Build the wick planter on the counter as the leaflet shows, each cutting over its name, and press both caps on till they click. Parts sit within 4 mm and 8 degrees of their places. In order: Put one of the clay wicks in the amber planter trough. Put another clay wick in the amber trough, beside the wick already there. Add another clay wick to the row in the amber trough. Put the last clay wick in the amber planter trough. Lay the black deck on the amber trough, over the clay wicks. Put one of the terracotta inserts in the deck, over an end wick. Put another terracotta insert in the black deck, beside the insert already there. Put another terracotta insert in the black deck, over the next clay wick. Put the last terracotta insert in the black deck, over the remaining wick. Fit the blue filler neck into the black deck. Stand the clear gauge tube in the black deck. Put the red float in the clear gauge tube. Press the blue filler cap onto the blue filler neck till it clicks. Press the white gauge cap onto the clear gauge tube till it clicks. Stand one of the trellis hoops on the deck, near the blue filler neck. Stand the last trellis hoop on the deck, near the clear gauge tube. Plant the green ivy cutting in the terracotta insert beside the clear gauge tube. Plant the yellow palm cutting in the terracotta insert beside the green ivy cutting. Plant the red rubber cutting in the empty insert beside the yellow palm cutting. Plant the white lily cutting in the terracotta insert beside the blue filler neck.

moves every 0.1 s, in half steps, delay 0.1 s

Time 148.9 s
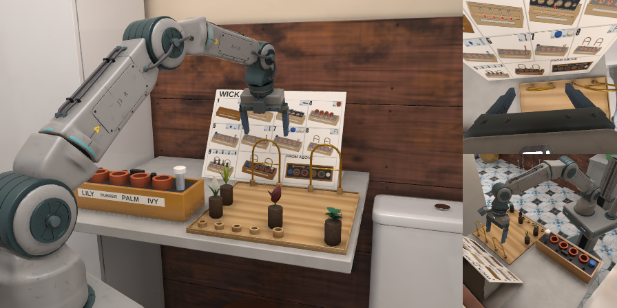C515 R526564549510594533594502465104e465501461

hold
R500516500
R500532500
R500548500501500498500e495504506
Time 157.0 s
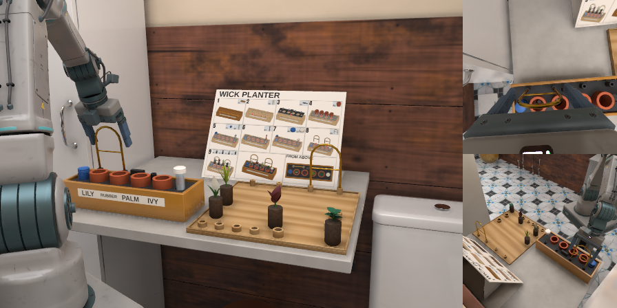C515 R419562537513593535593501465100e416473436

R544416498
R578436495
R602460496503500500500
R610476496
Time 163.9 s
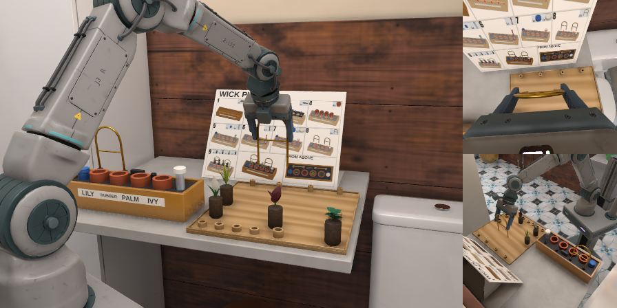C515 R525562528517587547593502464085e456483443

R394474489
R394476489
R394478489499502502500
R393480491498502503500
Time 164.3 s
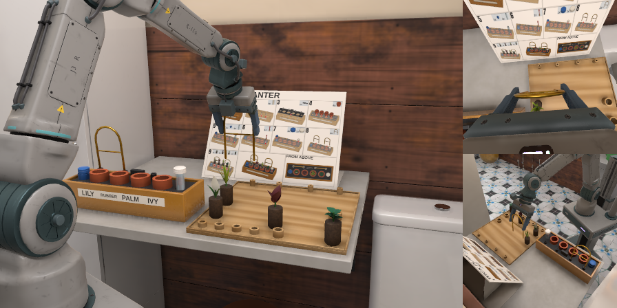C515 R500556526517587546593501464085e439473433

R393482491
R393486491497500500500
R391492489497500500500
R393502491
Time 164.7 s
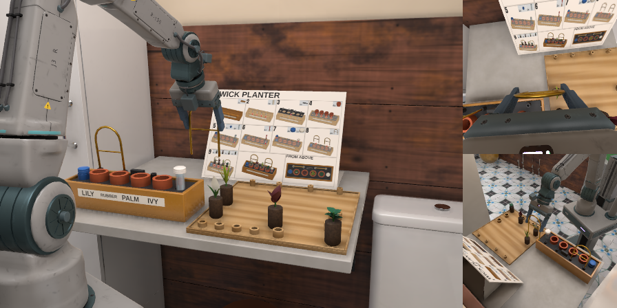C515 R478553523517588544593501463085e430469424

R400514491
R424532491499500502500
R454544496
R481540499
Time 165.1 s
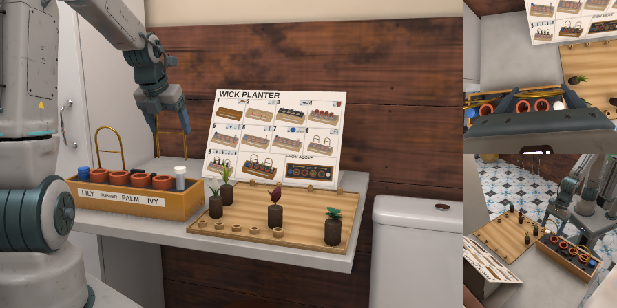C515 R459558521517589543593501462085e427468421

R494526498
R498514499
hold
R502502501
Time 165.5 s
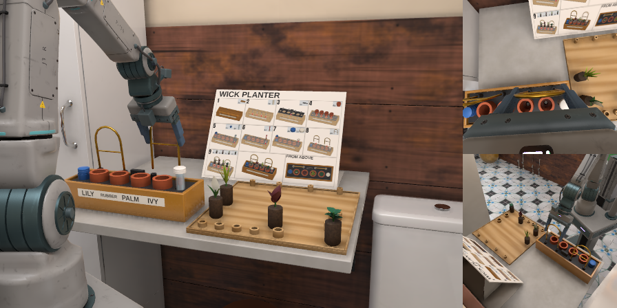C515 R458563521516589543593501462085e427468423

hold
hold
R500500500
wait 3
R500508500498498499500
R500514500498496499500
R500516500
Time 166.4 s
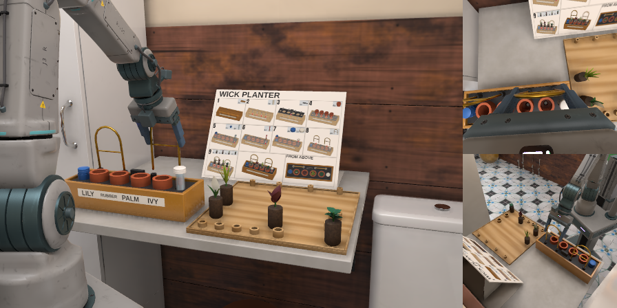C515 R458564521516589542593500463085e427469424

R500516500
R502518501496500502500
R502520504
R502518504496500502500
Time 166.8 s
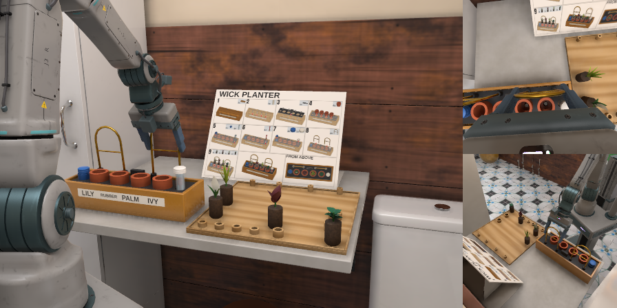C515 R458568522515590541593501464085e427469427

R502514501
R502508501
hold
R500502500
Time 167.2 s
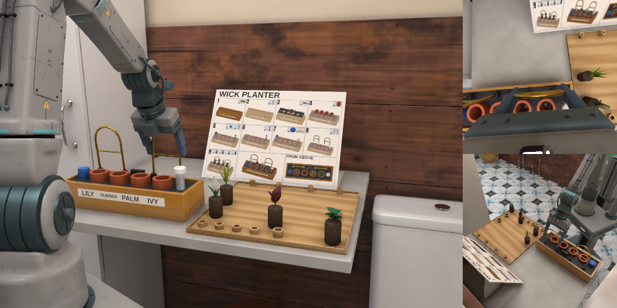C515 R458570522515590540593501464085e428470428

hold
R500502500500500500515
hold
hold
hold
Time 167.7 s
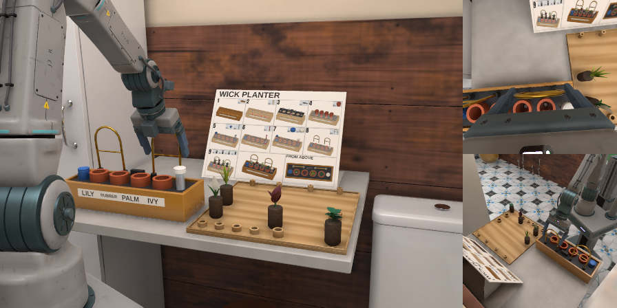C515 R458570522515591540593501464100e428470428

hold
hold
R500480500
R500458500
R501432498
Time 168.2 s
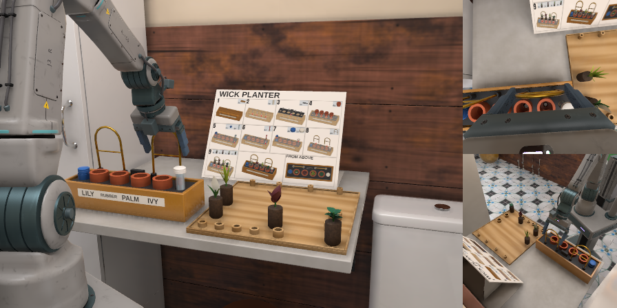C515 R458566522515590540593501464100e427469426

R494418501
R471418509496500502500
R441428519489500504504
R421446526486500505500
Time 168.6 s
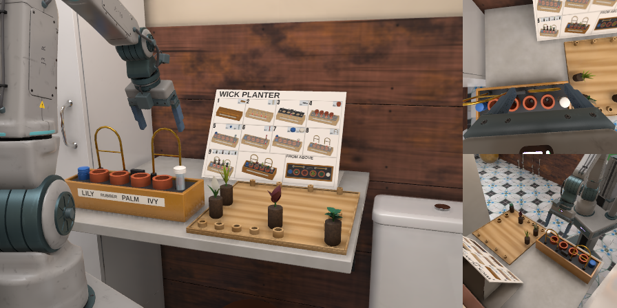C515 R452550524513592537593501464102e426468421

R410460531484500505500
R405470532482500507500
R404476533482500507500
R403488530484500505500e472516551
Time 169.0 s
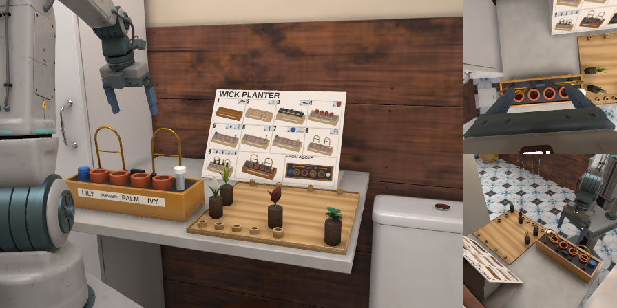C515 R433543530509596526593501464104e422470429

R407500528485500507500e469518552
R429520522489500504500
R461536513493500502500
R484534505
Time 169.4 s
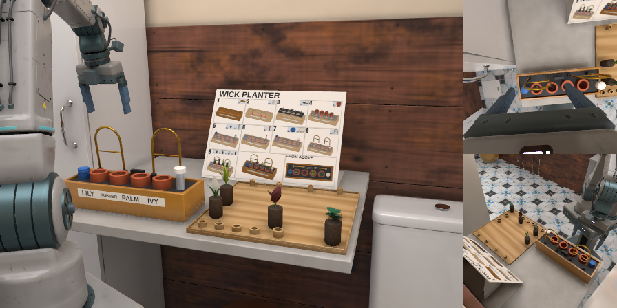C515 R418546534506598517593500464104e417474438

R494522501
R500512500
R501506498
hold
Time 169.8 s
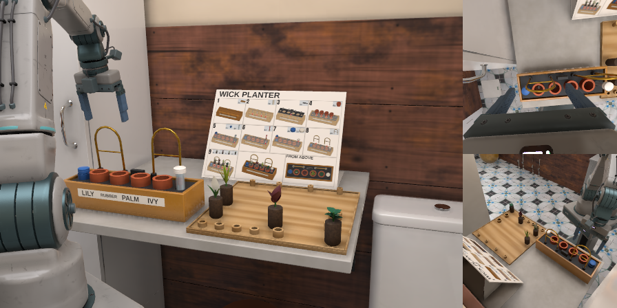C515 R417549535506598517593501464104e417474439

R500502500
hold
hold
hold
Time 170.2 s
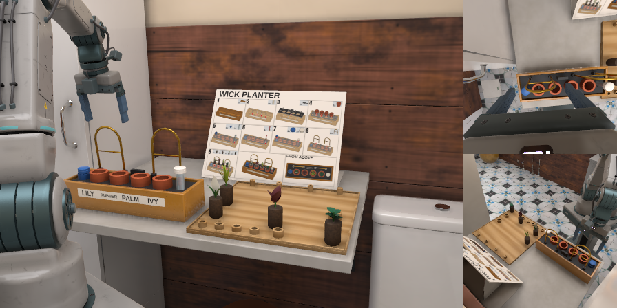C515 R417550535506598517593501464104e417474439

R501514498
R503532500499500502500
R502546501
R500552500
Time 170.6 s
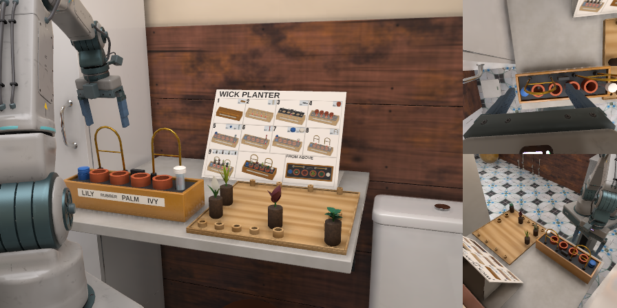C515 R418555535505598517593501464104e417475440

R498554499
R501554498
R503548500
R500540500
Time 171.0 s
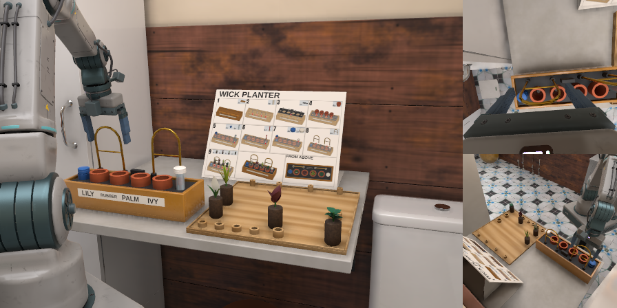C515 R418566535505598517593501464104e417476444

R498528499
R500518500
hold
hold
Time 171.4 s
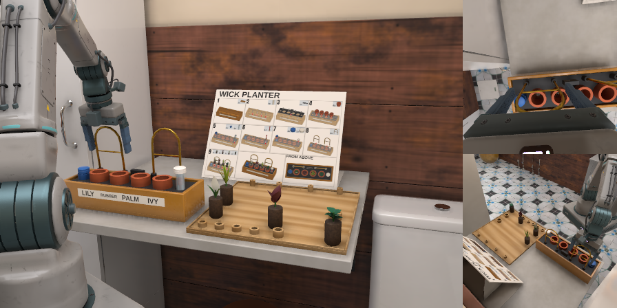C515 R418571535505598517593501464104e417477445

R500500500500500500460
R500500500500500500460
R500500500500500500460
R500500500500500500490
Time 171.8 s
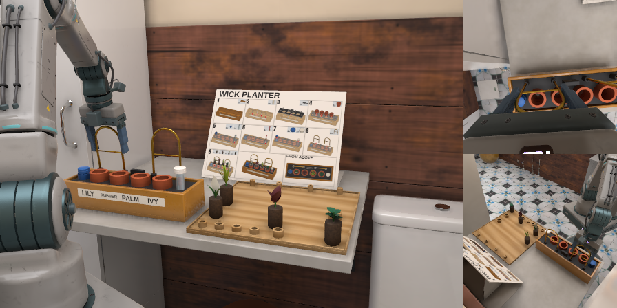C515 R418571535505598517593501464085e417477445

R500500500500500500490
R501500498500500500490
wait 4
R500498500499500502500
R500496500
R500496500496500502500
R500496500494500501500
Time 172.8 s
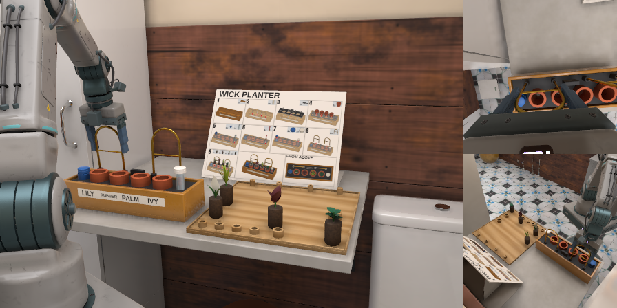C515 R418570535504599516593502464085e417477445

R500498503494502501500
R500500503494500501500
R502500501496500502500
R502500501496500502500
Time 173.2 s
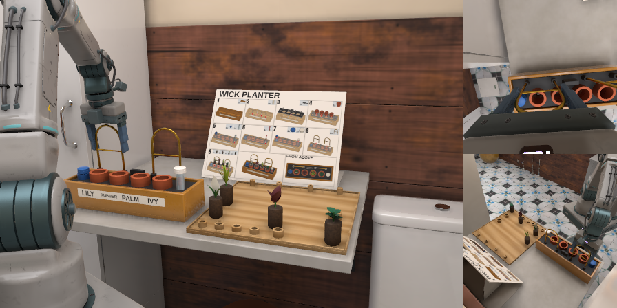C515 R418570535504599512593501464085e417478447

R500504500496500502500
R500506500
R500506500
hold
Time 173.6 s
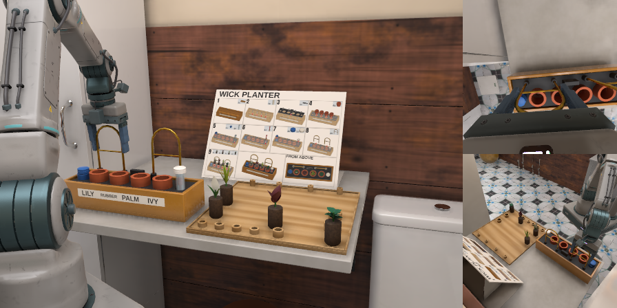C515 R418571536503599510593501464085e417479449

hold
R500502500500500500515
hold
hold
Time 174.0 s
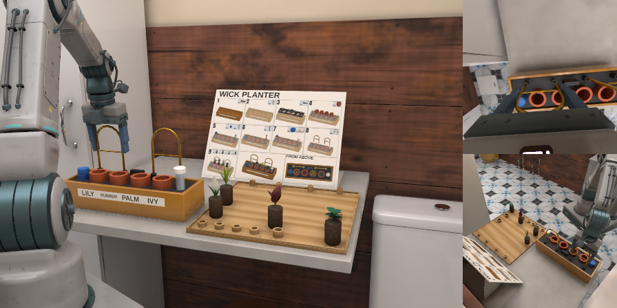C515 R418571536503599510593501464100e417479449

hold
hold
hold
hold
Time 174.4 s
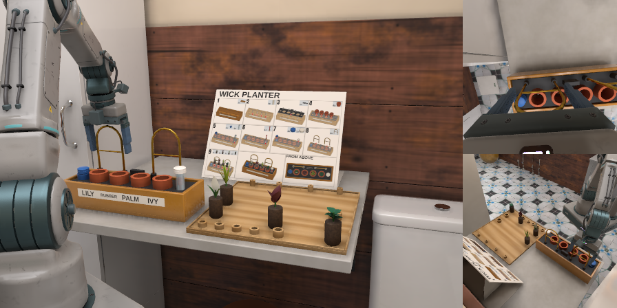C515 R418571536503599510593501464100e417479449

hold
hold
hold
hold
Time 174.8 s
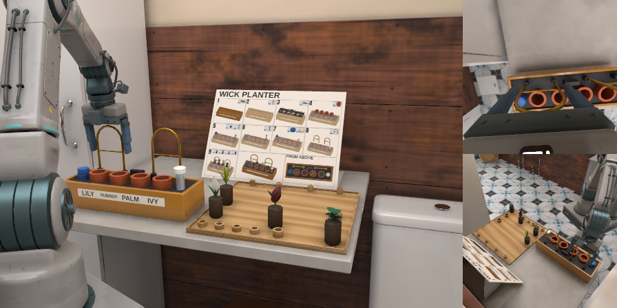C515 R418571536503599510593501464100e417479449

hold
R500480500
R500454500
R501424498
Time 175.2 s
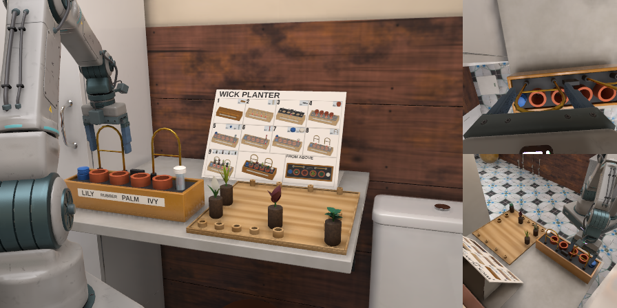C515 R418568536503599510593501464100e418478447

R506408495500502500461
R533416479500506500500
R564436460502508501500
R589464446502510501500
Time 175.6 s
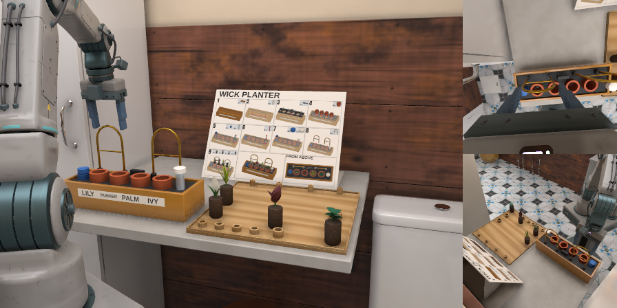C515 R422552533503599510592501462061e420474439

R595484441500512500500
R598498441498514499500
R598504441500514500500
R599508439501514498500
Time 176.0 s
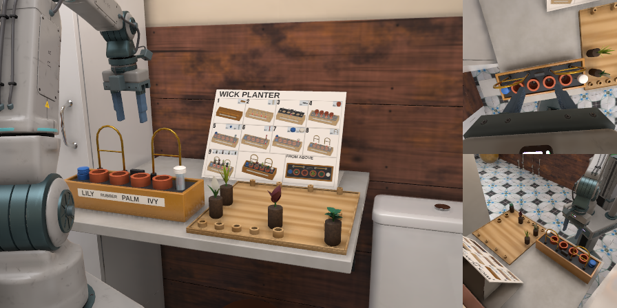C515 R442548521504599511589501454061e425470429

R597510440501512498500
R597512440501512498500
R598516441501512498500
R598518441500514497500
